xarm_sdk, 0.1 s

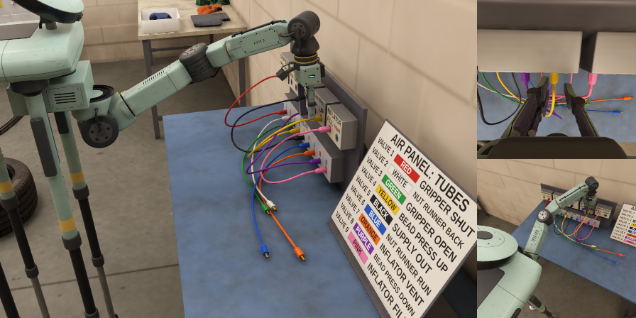R 842 -162 230, 9 0 -100, 2 -100 0, 28. Base. Camera 431 -1401 800, 14 86 -49, 98 -18 -4
arm.set_servo_cartesian([842.1, -161.7, 229.8, 179.8, -5.4, 0.9])
arm.set_gripper_position(198)
base.move(0.0, 0.0, 0.0)

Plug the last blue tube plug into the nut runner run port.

arm.set_servo_cartesian([812.8, -192.7, 251.3, 179.9, -5.4, -0.6])
base.move(0.1, 0.0, 0.0)
